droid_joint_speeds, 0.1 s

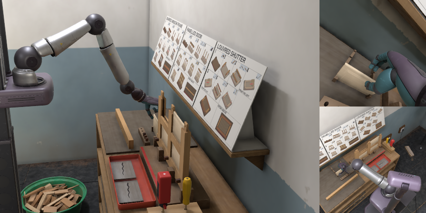R joints -18 68 -9 88 19 -26 0, 682 102 898, 24 -1 -97, 97 -5 24, 35, tips 15 22 125, 24 71 125, 6 72 125, -10 40 66, -22 39 59. Torso joints 840. Camera 156 -1708 1653, 27 90 -35, 96 -28 3

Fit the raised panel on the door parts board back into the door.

[0.01, 0.25, 0.02, -0.17, 0.00, -0.09, 0.02, 0.71, 0.000, -0.032, 0.008, 0.000, -0.020, 0.000, 0.000, -0.019, 0.000, 0.000, 0.000, 0.000, 0.000, 0.000, 0.000, 0.000]
